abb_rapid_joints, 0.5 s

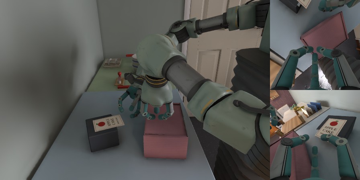R joints 76 35 -116 75 14 32 -174, 608 -68 104, 33 88 -35, 47 -47 -75, 38, tips 0 -27 146, 23 13 146, -23 13 146. L joints 67 29 -62 97 -133 110 -68, 507 67 176, -3 -34 -94, -8 -93 35, 12, tips 0 14 147, 12 -7 147, -12 -7 147. Torso joints 416. Base. Camera 552 559 509, 4 -90 -44, -100 -2 -5
T_ROB_R: MoveAbsJ [76.2,35.5,-115.9,74.9,14.4,32.0,-173.9], vmax, fine, tool0;
T_ROB_R: g_MoveTo 37.9;
T_ROB_R: Set_thumb [0.0,-27.3,146.2];
T_ROB_R: Set_index [23.3,13.4,146.2];
T_ROB_R: Set_middle [-23.2,13.1,146.3];
T_ROB_L: MoveAbsJ [67.5,28.7,-62.5,97.1,-133.1,110.5,-68.3], vmax, fine, tool0;
T_ROB_L: g_MoveTo 11.8;
T_ROB_L: Set_thumb [0.0,13.8,146.6];
T_ROB_L: Set_index [11.8,-6.9,146.8];
T_ROB_L: Set_middle [-12.3,-7.3,146.7];
Set_torso [416.0];
Set_base [0.0,0.0,0.0];

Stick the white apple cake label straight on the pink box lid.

T_ROB_R: MoveAbsJ [73.7,32.9,-113.7,69.1,9.5,36.1,-172.0], vmax, fine, tool0;
T_ROB_R: g_MoveTo 38.3;
T_ROB_R: Set_thumb [0.0,-27.4,146.2];
T_ROB_R: Set_index [23.7,13.5,146.3];
T_ROB_R: Set_middle [-23.6,13.2,146.4];
T_ROB_L: MoveAbsJ [67.4,28.7,-62.5,97.1,-133.0,110.4,-68.3], vmax, fine, tool0;
T_ROB_L: g_MoveTo 12.0;
T_ROB_L: Set_thumb [0.0,13.6,147.0];
T_ROB_L: Set_index [12.2,-7.2,147.1];
T_ROB_L: Set_middle [-12.3,-7.4,146.8];
Set_base [0.1,0.0,0.0];
